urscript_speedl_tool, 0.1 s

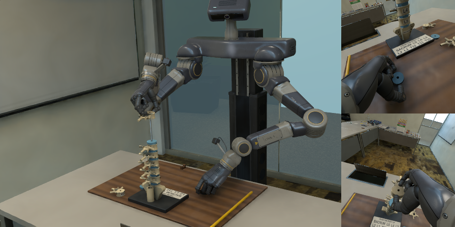R -99 422 1517, 26 90 -34, -71 -6 -70, 16, tips 17 25 107, 18 67 107, 6 45 63, -10 43 56, -22 42 51. L 93 768 1574, -30 91 31, 72 0 70, 29, tips 16 -16 107, 16 -77 107, 6 -43 74, -10 -40 66, -21 -39 59. Base. Camera 780, -2 27 96, 100 6 0

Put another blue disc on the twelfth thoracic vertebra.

speedl(in_tool([-0.024, -0.008, 0.045, 0.00, 0.00, 0.00]), a=5) # right
rq_move(252) # right
set_thumb([0.000, 0.000, 0.000]) # right
set_index([0.000, 0.000, 0.000]) # right
set_middle([0.000, 0.000, 0.000]) # right
set_ring([0.000, 0.000, 0.000]) # right
set_little([0.000, 0.000, 0.000]) # right
speedl(in_tool([-0.011, -0.001, 0.010, 0.00, 0.00, 0.00]), a=5) # left
rq_move(187) # left
set_thumb([0.000, -0.054, -0.009]) # left
set_index([0.000, 0.056, 0.001]) # left
set_middle([0.000, 0.000, 0.000]) # left
set_ring([0.000, 0.000, 0.000]) # left
set_little([0.000, 0.000, 0.000]) # left
set_base([0.000, 0.000, 0.00])
